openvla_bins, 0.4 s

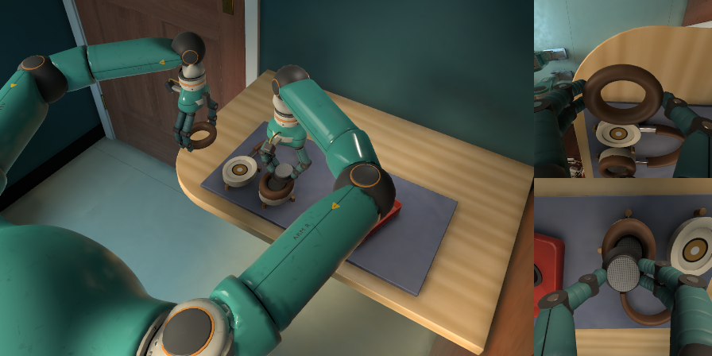R 40 -22 1028, -3 69 72, -87 -38 33, 37, tips 0 -28 145, 12 26 146, -12 27 147. L -170 -112 1106, -1 69 72, 54 -60 59, 87, tips 0 54 145, 12 -50 147, -12 -50 147. Base. Camera 816, 2 -69 -72

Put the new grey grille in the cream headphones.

65 108 147 128 133 132 45 128 128 128 128 128 128 128 128 128 128 128 128 128 128 128 146 128 128 128 128 128 128 128 128 128 128 128 128
